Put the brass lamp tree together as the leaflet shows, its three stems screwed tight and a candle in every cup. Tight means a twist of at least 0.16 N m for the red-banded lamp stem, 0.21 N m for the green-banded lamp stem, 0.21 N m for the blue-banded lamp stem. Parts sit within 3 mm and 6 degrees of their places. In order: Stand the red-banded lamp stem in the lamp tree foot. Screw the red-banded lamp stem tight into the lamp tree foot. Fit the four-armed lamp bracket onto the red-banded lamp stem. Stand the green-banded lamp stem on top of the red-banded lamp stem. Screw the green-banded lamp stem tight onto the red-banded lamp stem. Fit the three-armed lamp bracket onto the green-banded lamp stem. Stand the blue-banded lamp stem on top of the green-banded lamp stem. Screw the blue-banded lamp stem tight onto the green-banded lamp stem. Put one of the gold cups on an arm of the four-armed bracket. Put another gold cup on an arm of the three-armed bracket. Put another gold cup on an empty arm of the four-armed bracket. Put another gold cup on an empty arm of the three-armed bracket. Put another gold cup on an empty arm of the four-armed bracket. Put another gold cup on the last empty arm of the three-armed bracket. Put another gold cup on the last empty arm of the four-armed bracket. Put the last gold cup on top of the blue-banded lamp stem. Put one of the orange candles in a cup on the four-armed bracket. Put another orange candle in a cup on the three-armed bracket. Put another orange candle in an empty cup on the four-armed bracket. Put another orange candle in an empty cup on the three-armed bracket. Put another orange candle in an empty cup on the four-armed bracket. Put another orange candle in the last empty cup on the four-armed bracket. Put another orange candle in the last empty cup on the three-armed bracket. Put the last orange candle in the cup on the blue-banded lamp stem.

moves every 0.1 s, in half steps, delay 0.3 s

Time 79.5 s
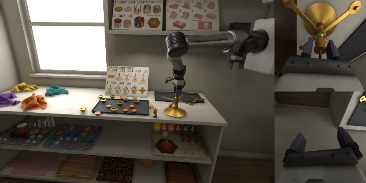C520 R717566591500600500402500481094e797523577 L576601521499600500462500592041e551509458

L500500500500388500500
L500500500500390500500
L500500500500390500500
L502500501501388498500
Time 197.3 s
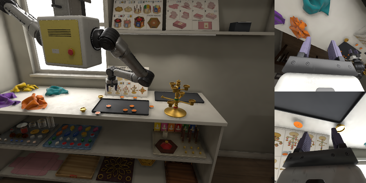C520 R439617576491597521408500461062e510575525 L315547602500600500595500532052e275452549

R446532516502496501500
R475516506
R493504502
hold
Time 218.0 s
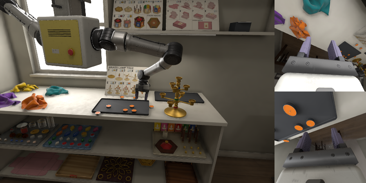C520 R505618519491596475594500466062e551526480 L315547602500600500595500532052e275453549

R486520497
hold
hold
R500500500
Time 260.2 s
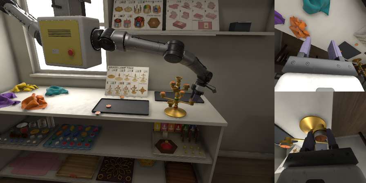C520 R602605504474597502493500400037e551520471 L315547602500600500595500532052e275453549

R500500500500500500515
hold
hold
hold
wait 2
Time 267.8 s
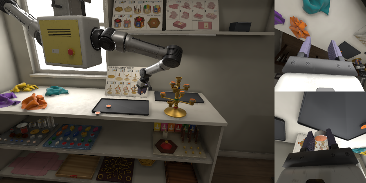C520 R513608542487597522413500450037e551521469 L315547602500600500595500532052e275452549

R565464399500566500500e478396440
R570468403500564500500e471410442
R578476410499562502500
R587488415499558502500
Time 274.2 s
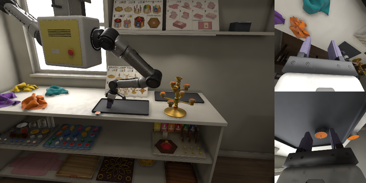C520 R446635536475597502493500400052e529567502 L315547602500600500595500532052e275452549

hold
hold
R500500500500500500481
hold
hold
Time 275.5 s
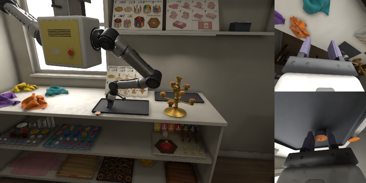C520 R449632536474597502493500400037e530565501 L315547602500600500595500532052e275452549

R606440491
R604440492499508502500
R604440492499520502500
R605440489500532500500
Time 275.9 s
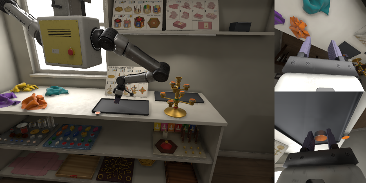C520 R470620534474597502492500400037e543548492 L315547602500600500595500532052e275452549

R606438487500542500500
R602438484500548500500
R603438482500550500500
R602438479500554500500
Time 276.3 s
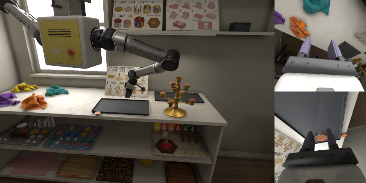C520 R489608532475596507471500404037e551526476 L315547602500600500595500532052e275452549

R601438475500558500500
R599440468498558499500
R601440464498558499500e467416422
R600440459500558500500
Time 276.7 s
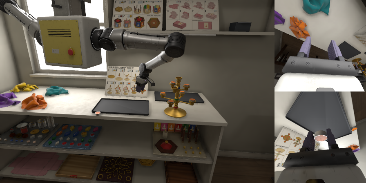C520 R511594527480596517436500423037e549505458 L315547602500600500595500532052e275452549

R597442454500558500500
R599450451500556500500
R603458450500554500500
R607474451500550500500e470474465
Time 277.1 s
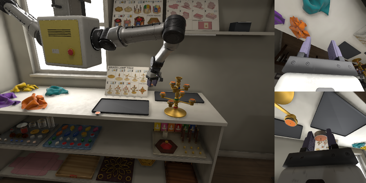C520 R535580517490597524408499462037e541488443 L315547602500600500595500532052e275452549

R611494457501546498500e485496480
R603512469499538497500e501512496
R584520482498528499500e511516510
R552518494500516500500
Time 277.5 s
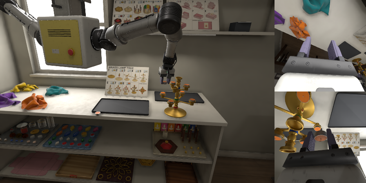C520 R558576507499597526400500497037e535481435 L315547602500600500595500532052e275452549

R523510499
R504502499
hold
hold
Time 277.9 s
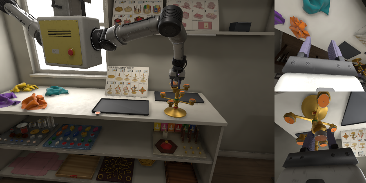C520 R567579506501597526400499507037e537484437 L315547602500600500595500532052e275452549

hold
R500506500
R502512501
R502514501
R500512500
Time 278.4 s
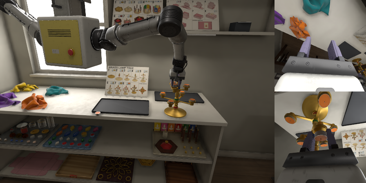C520 R567579506501597526400500507037e537484437 L315547602500600500595500532052e275452549

R500510500
R499510502
R499508502
hold
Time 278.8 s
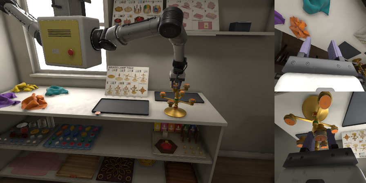C520 R567582506501597526400500507037e538485438 L315547602500600500595500532052e275452549

hold
R501500498500500500515
hold
R500500500
hold
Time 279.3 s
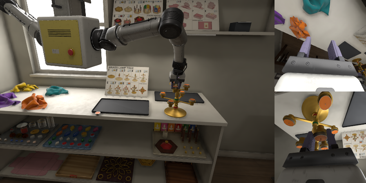C520 R567583506501597526400500507037e538485439 L315547602500600500595500532052e275452549

hold
hold
R500496500
R498474499
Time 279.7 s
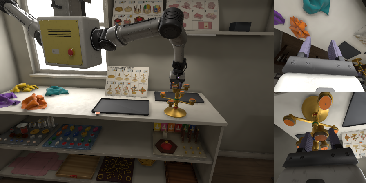C520 R567583506501597526400500507052e538485439 L315547602500600500595500532052e275452549

R490452499
R468448502
R442464502
R415496503
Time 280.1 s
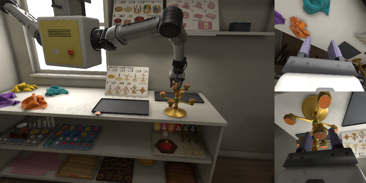C520 R566578506501597526400500507052e536483437 L315547602500600500595500532052e275452549

R395528505e499494502
R390552508e513518511
R396566508e523542518
R405576508
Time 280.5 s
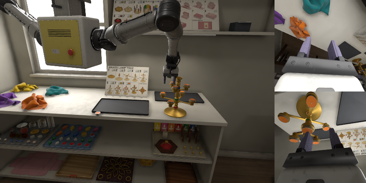C520 R550576507502597526400500507052e533478435 L315547602500600500595500532052e275452549

R411584508
R417590510
R420592511
R420592513
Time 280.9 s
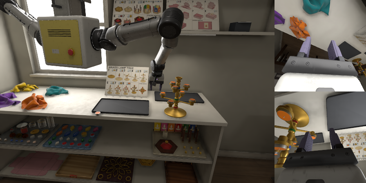C520 R529592508501597526400500507052e540490440 L315547602500600500595500532052e275452549

R416588512
R408576511
R398564510
R387546509
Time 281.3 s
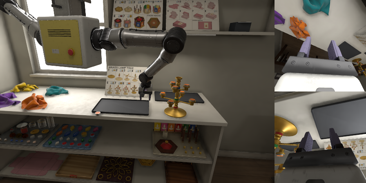C520 R509614511501597526400500507052e549508456 L315547602500600500595500532052e275452549

R382528507
R379512504e478606592
R377504501e464610589
R376500499e448616582
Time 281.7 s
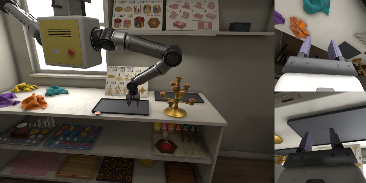C520 R485622513502597526400500507052e550530477 L315547602500600500595500532052e275452549

R375498494e430620572
R377500491e415618565
R377504489e400616553
R382514482e391608537
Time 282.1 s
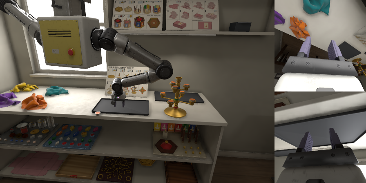C520 R459622513501597526400500507052e539555494 L315547602500600500595500532052e275452549

R386524475e390596520
R410532474e410570506
R438532477e436544496
R473520487e468520496
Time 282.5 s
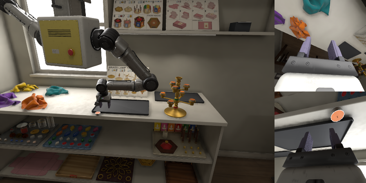C520 R436625509502597526400500507052e517578503 L315547602500600500595500532052e275452549

R493508496
hold
hold
R501512498
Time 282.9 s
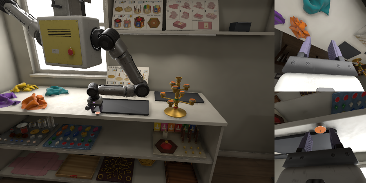C520 R428630506502597526400500507052e509584503 L315547602500600500595500532052e275452549

R501524498
R501530498
R498528499
R500522500
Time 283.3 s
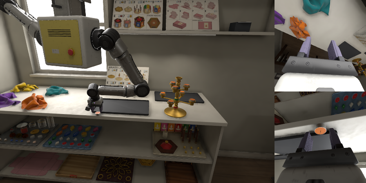C520 R428632506502597526400500507052e509584502 L315547602500600500595500532052e275452549

R499514502
hold
R500502500
hold
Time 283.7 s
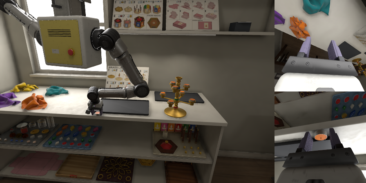C520 R428637506502597526400500507052e508584501 L315547602500600500595500532052e275452549

hold
R500500500500500500481
hold
hold
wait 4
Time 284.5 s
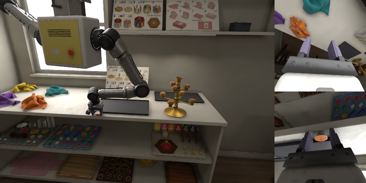C520 R428637506501597526400500507052e509584501 L315547602500600500595500532052e275452549

hold
hold
hold
R500490500e497500508
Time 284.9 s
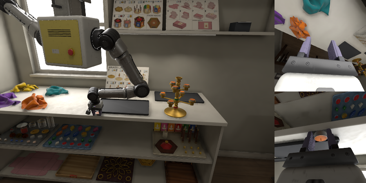C520 R428637506501597526400500507037e509584501 L315547602500600500595500532052e275452549

R500474500e499498508
R507456504500506500500e508494503
R522442511500516500500e516490495
R546442526500528500500e537478491
R578456543501538498500e563456487
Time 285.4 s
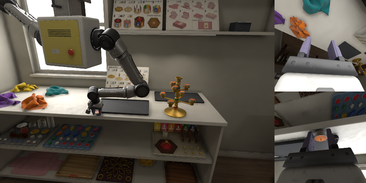C520 R429632506502597526400499508037e509583502 L315547602500600500595500532052e275452549

R603474557501546498500e580438480
R614492563500550500500e584430475
R616502562500554500500e577430473
R617502560500558500500e566430472
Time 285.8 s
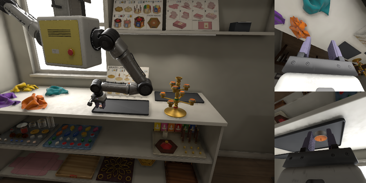C520 R443622515509597524406500534037e521575499 L315547602500600500595500532052e275452549

R616492557500562500500e558430473
R617478554501564498500e551430475
R613462546501564498500e547430473
R611446535500566500500e546424471
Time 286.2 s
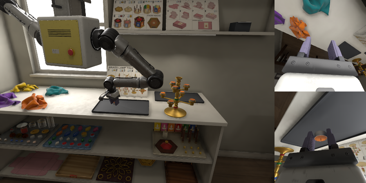C520 R468622527517597518428500570037e536560493 L315547602500600500595500532052e275452549

R604430522500568500500
R601420513501570498500
R597414505501570498500
R594412497500570500500
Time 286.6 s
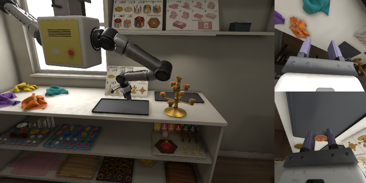C520 R489613534524597509464500593037e546544487 L315547602500600500595500532052e275452549

R593410493500570500500
R592410489500570500500
R593412487498568499500
R594414485498566499500
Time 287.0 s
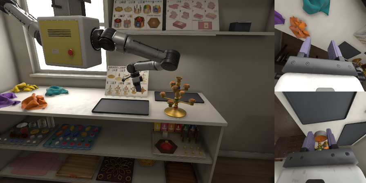C520 R510595535525597496515500599037e551525477 L315547602500600500595500532052e275452549

R596418484500564500500
R601424481500562500500
R606436478500558500500
R611446476501556498500
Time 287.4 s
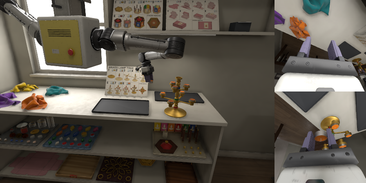C520 R532574531519597483566500575037e551508465 L315547602500600500595500532052e275452549

R616462475499552497500
R620482475498548499500
R611502478500540500500
R590516482501530498500
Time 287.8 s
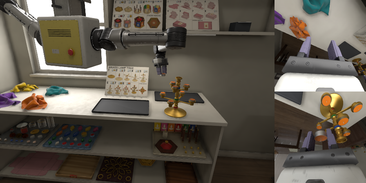C520 R556562526511597477591500542037e549500457 L315547602500600500595500532052e275452549

R559520488499518497500
R525512496
hold
hold
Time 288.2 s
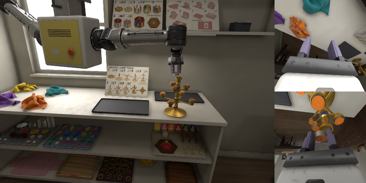C520 R574563523505597475598500520037e549500458 L315547602500600500595500532052e275452549

hold
hold
R499502502
hold
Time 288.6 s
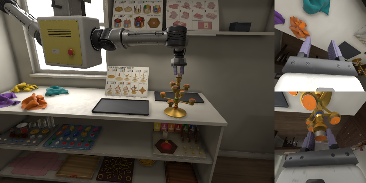C520 R576564522505597475598500519037e549500458 L315547602500600500595500532052e275452549

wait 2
R500506500
R500510500
R500512500
R500512500
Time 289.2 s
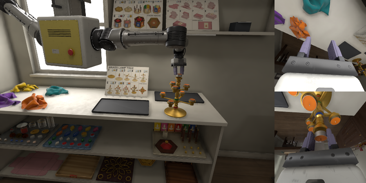C520 R576565523505597475598500519037e549501459 L315547602500600500595500532052e275452549

R500512500
R498512499
hold
R500502500
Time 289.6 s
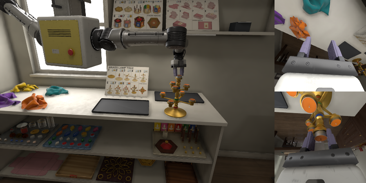C520 R576567523505597474598500519037e550501459 L315547602500600500595500532052e275452549

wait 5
R500498500
hold
hold
hold
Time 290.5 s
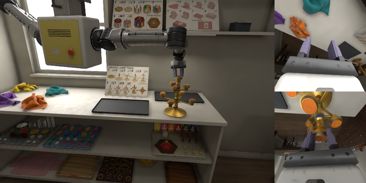C520 R575568523505597475598500519037e550501459 L315547602500600500595500532052e275452549

R501500498500500500515
hold
R500500500
hold
hold
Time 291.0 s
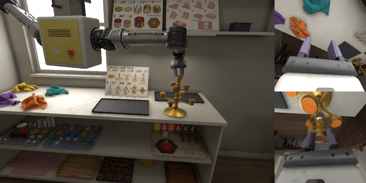C520 R576568522505597475598500519037e550501459 L315547602500600500595500532052e275452549

hold
R495490503
R486472504502500501500
R468452513509494503500
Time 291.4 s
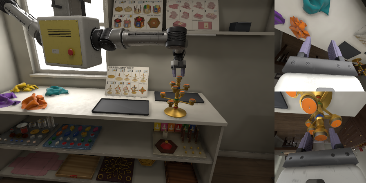C520 R576568522505597475598500519052e550501459 L315547602500600500595500532052e275452549

R444438523520486504500e489480469
R427430530527482507500
R418426532530478510500
R423432527526482511500
